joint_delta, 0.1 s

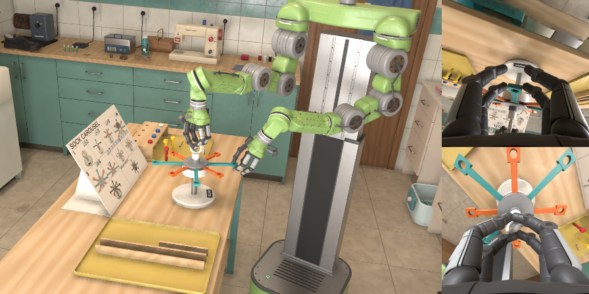R joints 15 11 84 9 48 -131 134, 567 -326 1088, 0 0 -100, -19 -98 0, 0, tips 18 -10 143, 18 1 142, -18 8 144, -18 -2 140. L joints -37 -12 70 43 44 -89 -80, 469 -190 1000, 17 -50 -85, 81 57 -18, 27, tips 18 22 147, 18 -21 147, -18 -22 147, -18 22 147. Torso joints 830. Base. Camera 1868 487 1809, -79 -43 -43, -50 86 7

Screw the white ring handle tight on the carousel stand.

R500496502501499502503500t500507496i500495497m500488494r500506498 L500499501501500500500501t500500500i500500500m500500500r500500500 B500500500
